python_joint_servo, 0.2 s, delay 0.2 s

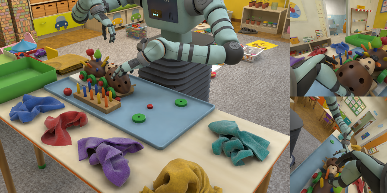R joints 63 47 -32 120 114 -99 25, 427 -65 217, -1 0 -100, 17 98 0, 40, tips 13 13 104, 20 66 106, 5 66 105. L joints 44 55 -42 116 69 -52 78, 494 83 104, -13 -63 -77, -98 19 1, 58, tips 13 9 103, 13 -88 104, 5 -36 62. Torso joints 191. Base. Camera 1280 909 609, -66 -58 -47, -66 75 -1
right.servo_j([1.098, 0.819, -0.557, 2.095, 1.995, -1.725, 0.432])
right.gripper.move(0.040)
right.move_thumb(0.013, 0.013, 0.104)
right.move_index(0.020, 0.066, 0.106)
right.move_middle(0.005, 0.066, 0.105)
left.servo_j([0.771, 0.964, -0.741, 2.022, 1.201, -0.905, 1.356])
left.gripper.move(0.058)
left.move_thumb(0.013, 0.009, 0.103)
left.move_index(0.013, -0.088, 0.104)
left.move_middle(0.005, -0.036, 0.062)
torso.move(0.191)
base.move(0.000, 0.000, 0.000)

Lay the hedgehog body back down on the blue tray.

left.servo_j([0.748, 0.940, -0.745, 2.018, 1.152, -0.890, 1.355])
left.move_thumb(0.012, 0.009, 0.104)
